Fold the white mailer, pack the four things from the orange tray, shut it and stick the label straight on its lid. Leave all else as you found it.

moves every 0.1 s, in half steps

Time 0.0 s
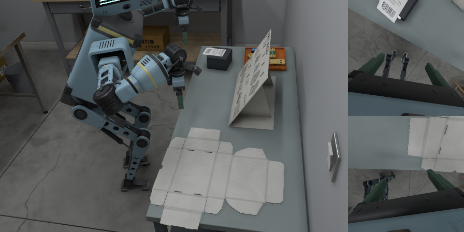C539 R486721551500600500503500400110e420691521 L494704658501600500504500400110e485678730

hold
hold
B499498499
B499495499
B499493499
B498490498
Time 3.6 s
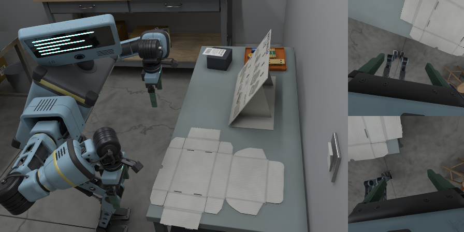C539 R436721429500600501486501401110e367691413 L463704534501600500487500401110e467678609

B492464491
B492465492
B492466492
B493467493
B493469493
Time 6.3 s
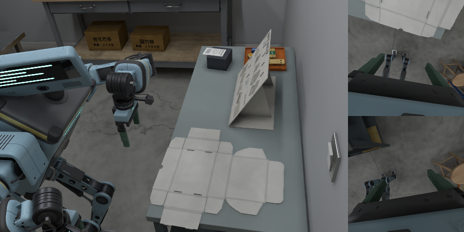C539 R410722380501600503477503403110e337693368 L443704483501600500479500402110e452678555

R512522495509510496500
R515528497512510495500e505540499 Le500500500
R521532500515512495500e514552499
R528536504517514494500e513554501
R535540511517512494500e520554502
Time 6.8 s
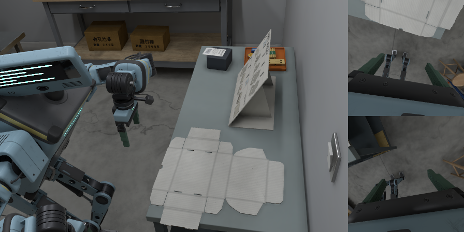C539 R415730380506599515467516407110e340703368 L443704483501600500479500402110e452677555

R544544516519512495500e532562505
R553544524519512495500e544562507
R561542535519510495500e550558510
R568542546520506498500e559554514
R576538556518504497500e571550518
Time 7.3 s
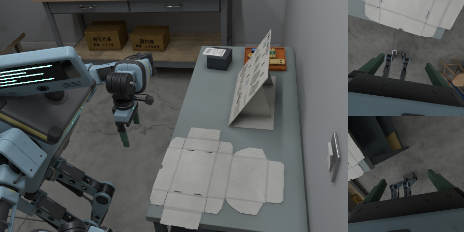C539 R430741389512594532460534415110e352720370 L443704483501600500479500402110e452677555

R584530567515502497500e579544523
R587524581514500499500e588534528
R590516592510498499500e595522532
R591510599505494499500e599512537
R589502605503492499500e600500542
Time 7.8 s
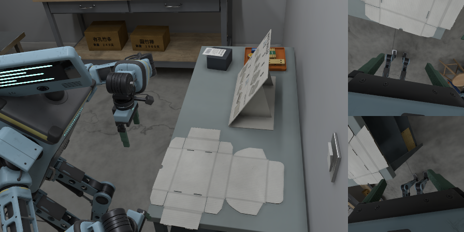C539 R454747412511590542461543418110e377728378 L443704483501600500479500402110e452678555

R583498608497492501500e600488547
R576494609493492500500e595478548
R569492605489492498500e588472551
R561490598485492498500e581460552
R553488593481492496500e574452552
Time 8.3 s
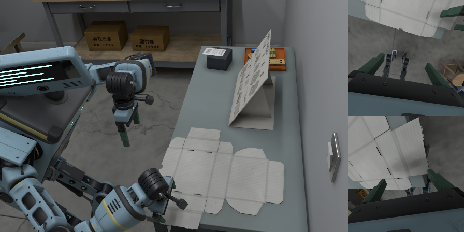C539 R474745440508594535468535412110e402721392 L443704483501600500479500402110e452677555

R549486584480494495500e567450553
R544484576479496492500e559448553
R538484566477496491500e551450552
R534482557477496491500e543446550
R530482548478498490500e536448546
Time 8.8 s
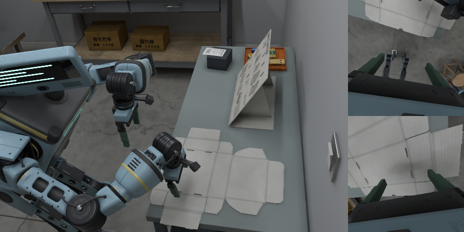C539 R485741460512598515474517405110e418707407 L443704483501600500479500402110e452677555

R529480538479498488500e529454542
R524482530483498490500e521458535
R519484523484500491500e517460531
R515486518486500492500e513468526
R513490514490500494500e509478521
